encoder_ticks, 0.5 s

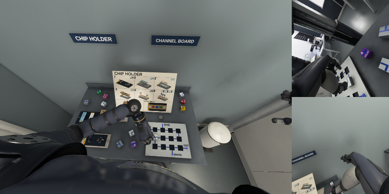R joints -2 24 63 133 83 -88 38, 378 -393 410, 51 72 -47, 86 -47 22, 96, tips 15 -12 123, 21 106 124, 4 106 125, -13 107 122, -28 104 102. L joints 18 29 -50 114 77 -91 -115, 273 29 83, 10 -43 -90, 97 24 0, 27, tips 15 -17 124, 15 -76 125, 6 -44 74, -10 -41 64, -22 -39 59. Torso joints 847. Base. Head 12 54. Camera 122 14 698, 57 12 -81, 21 -98 0
2022,2325,2764,3563,2989,1047,2478,96,15,-12,123,21,106,124,4,106,125,-13,107,122,-28,104,102,2250,2379,1484,3343,2920,1009,742,27,15,-17,124,15,-76,125,6,-44,74,-10,-41,64,-22,-39,59,847,0,0,2048,2185,2668

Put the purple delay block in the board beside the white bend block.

2023,2328,2764,3562,2988,1047,2480,96,15,-12,123,21,106,124,4,106,125,-13,107,122,-28,104,102,2075,2576,1577,3475,2915,1136,776,29,15,-16,124,15,-76,125,6,-44,74,-10,-40,66,-21,-39,59,846,0,0,2048,2184,2667
